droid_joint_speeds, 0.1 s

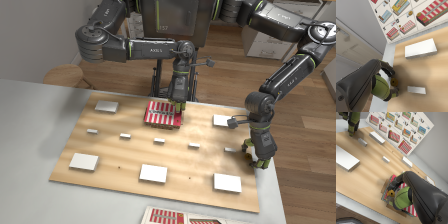R joints 91 4 -102 117 52 -94 116, 369 67 57, -1 1 -100, 100 -1 -1, 14, tips 15 31 124, 23 58 125, 6 63 125, -10 43 56, -22 42 51. L joints 94 58 -111 102 49 -66 88, 539 340 28, 0 -1 -100, -86 -50 0, 40, tips 15 -19 124, 24 -74 125, 6 -74 125, -10 -40 66, -22 -39 60. Torso joints 332. Base. Camera 777 59 636, -54 -6 -84, -14 99 2

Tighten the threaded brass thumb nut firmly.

[-0.02, -0.07, 0.03, -0.06, 0.06, -0.18, 0.22, 1.00, -0.002, -0.016, 0.010, 0.000, 0.000, 0.000, 0.000, 0.002, 0.010, 0.000, 0.000, 0.000, 0.000, 0.000, 0.000, 0.01, 0.00, 0.00, 0.02, 0.00, -0.02, 0.00, 0.58, 0.000, 0.000, 0.000, 0.000, 0.000, 0.000, 0.000, 0.000, 0.000, 0.000, 0.000, 0.000, 0.000, 0.000, 0.000, -0.004, 0.000, 0.000, 0.00]
